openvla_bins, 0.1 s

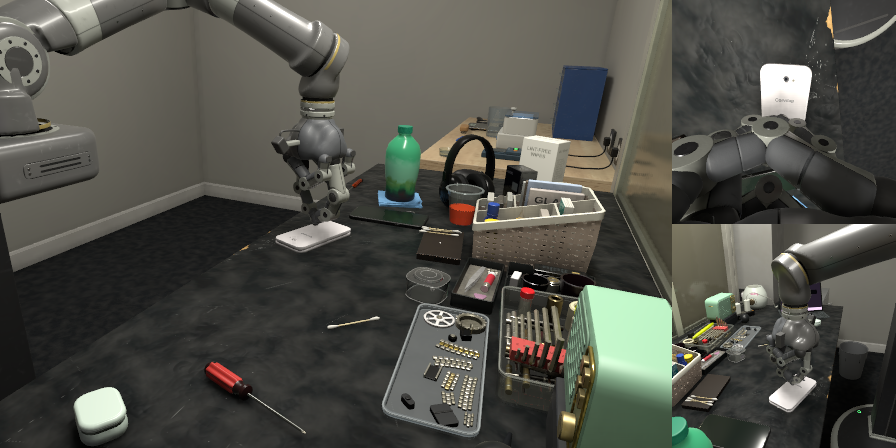R -39 -21 890, -4 94 34, -74 -25 62, 0, tips 0 -16 169, 30 -49 56, 0 -3 178, -30 -50 53. Camera 1089, 4 -94 -34

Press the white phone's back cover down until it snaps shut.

127 130 129 128 128 128 0 128 127 129 128 128 128 128 129 128 128 128 128
